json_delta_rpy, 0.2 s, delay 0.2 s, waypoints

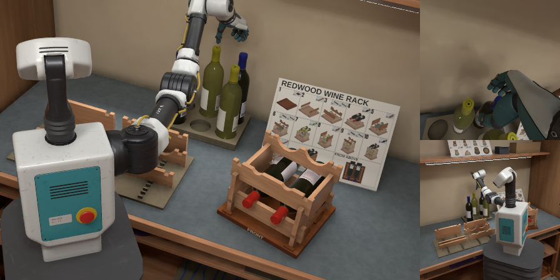R 587 -644 369, 30 4 -95, 33 -94 7, 56, tips 15 12 124, 21 82 125, 4 83 125, -13 83 122, -28 85 109. Base. Camera -1013 93 1262, 72 -33 -61, -34 -94 10

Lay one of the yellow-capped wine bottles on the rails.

{"arm": {"position": {"x": 10.0, "y": 5.3, "z": -6.7}, "rotation": {"roll": 1.8, "pitch": -2.2, "yaw": -4.9}, "thumb": {"thumb_x": 0.1, "thumb_y": -0.3, "thumb_z": 0.0}, "index": {"index_x": 0.2, "index_y": -0.5, "index_z": 0.0}, "middle": {"middle_x": 0.0, "middle_y": 0.3, "middle_z": 0.0}, "ring": {"ring_x": 0.0, "ring_y": -0.2, "ring_z": 0.0}, "little": {"little_x": 0.1, "little_y": 0.7, "little_z": 0.2}}, "base": {"forward": 0.4, "left": -0.1, "turn_left": 0.0}}
